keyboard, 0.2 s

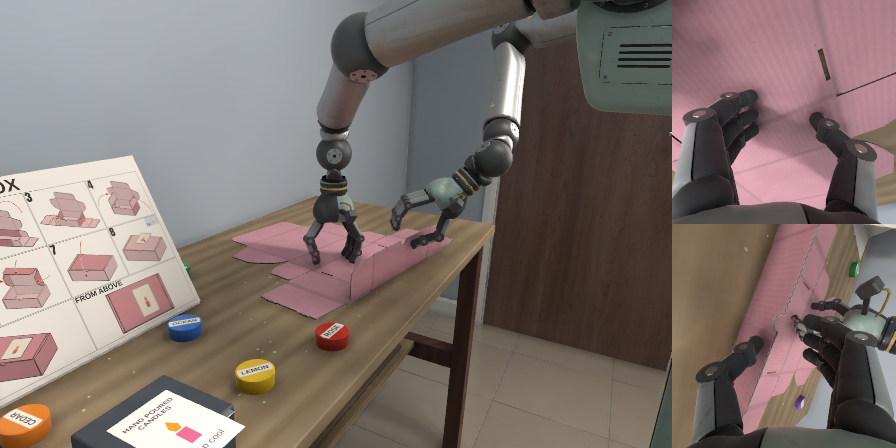R 160 331 998, -72 69 0, -69 -72 -1, 46, tips 0 -33 145, 23 30 146, 0 30 146, -23 30 146. L -1 402 1031, 0 100 1, -93 1 -37, 60, tips 0 40 145, 23 -38 146, 0 -38 147, -23 -38 147. Base. Camera 423, 0 30 95, 100 -2 0

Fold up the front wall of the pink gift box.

R> a12 f5 w24 q7 x5 L> z3
